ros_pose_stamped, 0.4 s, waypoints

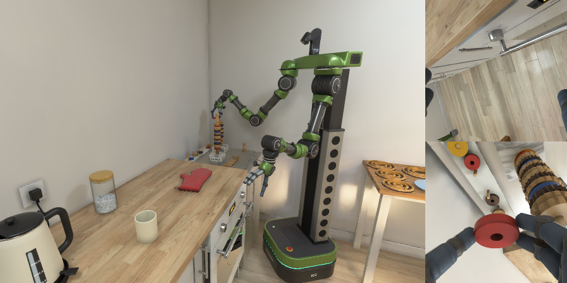R 574 -560 1158, 33 22 -92, -57 82 -1, 38, tips 0 -28 145, 12 28 146, -12 28 146. L 583 463 982, 61 29 -74, -66 -32 -68, 126, tips 0 75 145, 12 -74 147, -12 -74 147. Base. Camera 970 1410 1513, -18 -94 -28, -98 19 -1
right_pose: {position: {x: 0.5738, y: -0.5600, z: 1.1578}, orientation: {x: -0.294, y: 0.934, z: 0.057, w: 0.193}}
right_gripper: {position: 0.0385}
right_thumb: {thumb_x: 0.0000, thumb_y: -0.0278, thumb_z: 0.1449}
right_index: {index_x: 0.0115, index_y: 0.0280, index_z: 0.1463}
right_middle: {middle_x: -0.0115, middle_y: 0.0276, middle_z: 0.1462}
left_pose: {position: {x: 0.5827, y: 0.4634, z: 0.9824}, orientation: {x: -0.789, y: 0.495, z: -0.194, w: 0.307}}
left_gripper: {position: 0.1261}
left_thumb: {thumb_x: 0.0000, thumb_y: 0.0752, thumb_z: 0.1454}
left_index: {index_x: 0.0115, index_y: -0.0741, index_z: 0.1465}
left_middle: {middle_x: -0.0115, middle_y: -0.0741, middle_z: 0.1465}
base: {forward: 0.0000, left: 0.0000, turn_left: 0.000}

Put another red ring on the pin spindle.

right_pose: {position: {x: 0.5414, y: -0.4969, z: 1.1973}, orientation: {x: -0.294, y: 0.935, z: 0.061, w: 0.189}}
right_gripper: {position: 0.0242}
right_thumb: {thumb_x: 0.0000, thumb_y: -0.0194, thumb_z: 0.1427}
right_index: {index_x: 0.0115, index_y: 0.0192, index_z: 0.1445}
right_middle: {middle_x: -0.0115, middle_y: 0.0199, middle_z: 0.1444}
left_pose: {position: {x: 0.5826, y: 0.4637, z: 0.9823}, orientation: {x: -0.789, y: 0.495, z: -0.194, w: 0.308}}
base: {forward: 0.0002, left: 0.0003, turn_left: 0.000}
